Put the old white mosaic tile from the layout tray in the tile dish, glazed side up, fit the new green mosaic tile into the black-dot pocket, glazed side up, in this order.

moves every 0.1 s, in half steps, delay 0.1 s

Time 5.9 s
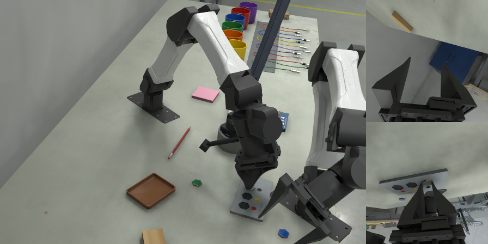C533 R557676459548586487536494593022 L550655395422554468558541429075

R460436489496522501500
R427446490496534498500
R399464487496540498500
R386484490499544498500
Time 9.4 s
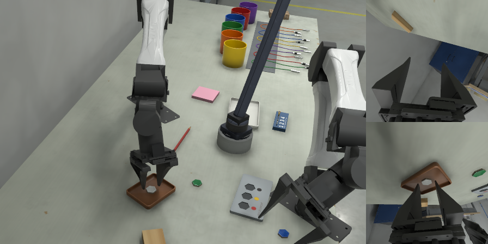C533 R494677453522588458593493535037 L550655395422554468558541429075

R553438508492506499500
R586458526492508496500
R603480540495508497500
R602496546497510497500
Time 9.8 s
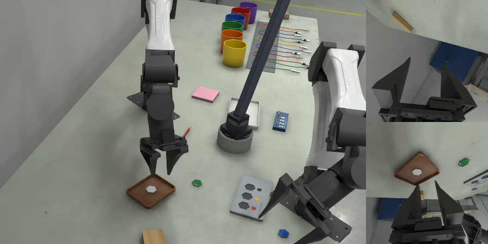C533 R503668454522587455594493532037 L550655395422554468558541429075

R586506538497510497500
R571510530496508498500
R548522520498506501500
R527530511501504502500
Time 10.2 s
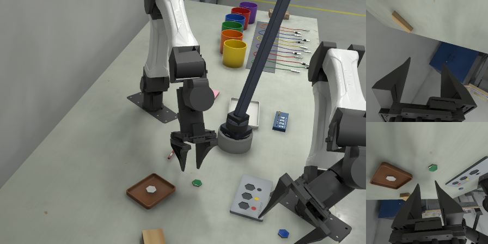C533 R520669461521586454596491528037 L550655395422554468558541429075

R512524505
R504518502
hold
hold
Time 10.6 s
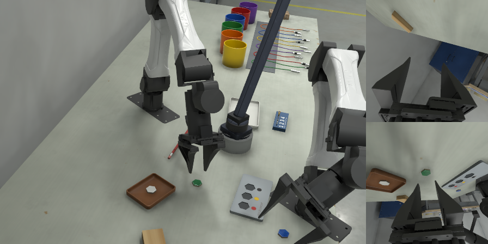C533 R523672462521586453596491527037 L550655395422554468558541429075

R503530503504498502500
R504544502504494502500
R504548502
R503538503501494502500
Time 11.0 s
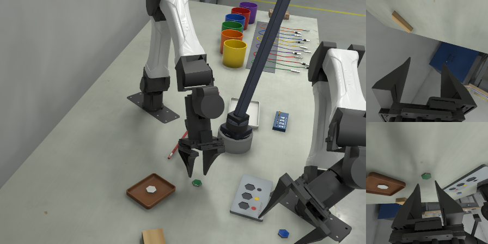C533 R524676462521586454596491528037 L550655395422554468558541429075

R504528502
R504522502
R503518503
hold
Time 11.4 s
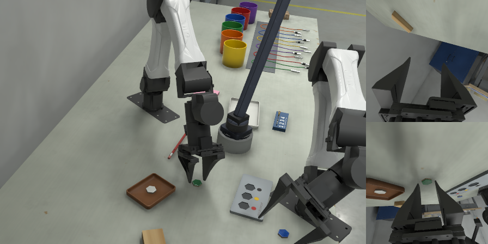C533 R524679462521586454595492529037 L550655395422554468558541429075

hold
hold
R502512506503498500481
hold
hold
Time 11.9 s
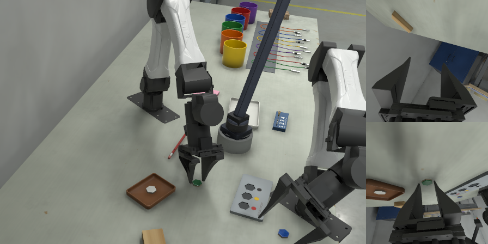C533 R524679462521586454595492529023 L550655395422554468558541429075

R502512506503498500492
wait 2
R504500502500498500500
R506478495497498500500
R506458492496492498500
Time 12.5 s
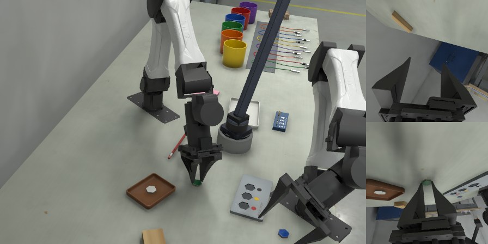C533 R524679462521586454595492529022 L550655395422554468558541429075

R504438489496484498500
R512432490497474500500
R528440493498464501500
R540456496500460503500
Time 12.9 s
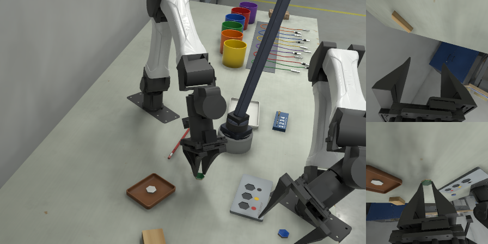C533 R525672462526587458592492539022 L550655395422554468558541429075

R555472494503456503500
R563488495503456503500
R564500497505456503500
R563504498505458503500
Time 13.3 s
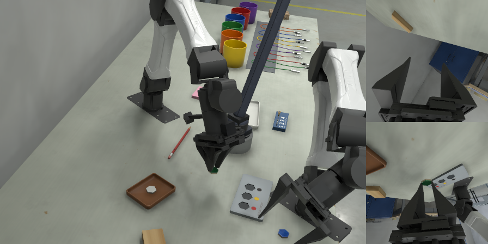C533 R534666460534587465578494562022 L550655395422554468558541429075

R563504495505458503500
R565502494503458503500
R566502495503458503500
R564504497504458505500
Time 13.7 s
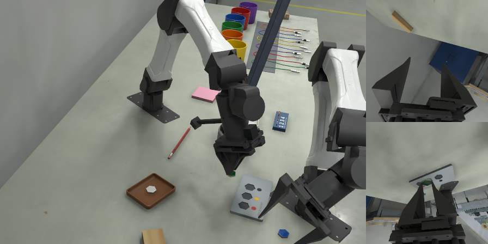C533 R545667459539589476560495580022 L550655395422554468558541429075

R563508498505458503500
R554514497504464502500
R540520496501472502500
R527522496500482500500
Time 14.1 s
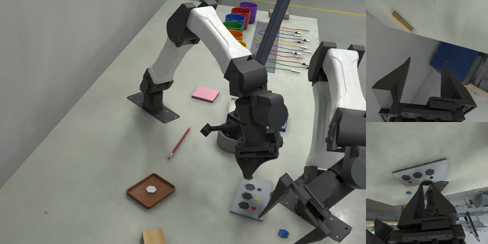C533 R555668458542590487540495591022 L550655395422554468558541429075

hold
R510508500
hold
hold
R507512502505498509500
